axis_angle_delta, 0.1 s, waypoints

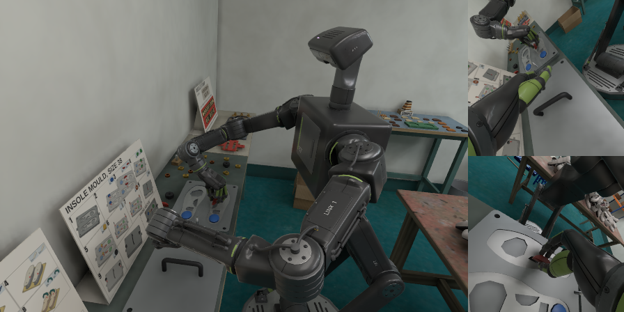R 369 -152 50, 0 0 -100, -95 32 0, 12, tips 15 32 125, 24 59 126, 7 60 125, -10 40 64, -22 39 58. L 464 184 82, 0 -1 -100, 21 98 -1, 0, tips 65 -95 79, 23 -80 105, 5 -84 111, -13 -78 106, -31 -68 91. Base. Camera 417 799 699, -10 -89 -44, -99 9 5

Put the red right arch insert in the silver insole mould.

right position: -0.2 0.1 -0.7; rotation: 0.26 0.30 0.92 0.9; gripper: 0.0; thumb: 0.0 0.3 -0.1; index: 0.0 -0.2 -0.1; middle: 0.0 -0.1 -0.1; ring: 0.0 0.0 0.0; little: 0.0 0.0 0.0
left position: 0.0 -0.1 0.0; rotation: 0.89 0.26 0.38 0.6; thumb: 0.1 -0.1 0.0; index: 0.0 0.1 0.0; middle: 0.0 -0.1 -0.1; ring: 0.0 0.0 0.0; little: 0.0 0.0 0.0
base: 0.0 -0.1 0.0
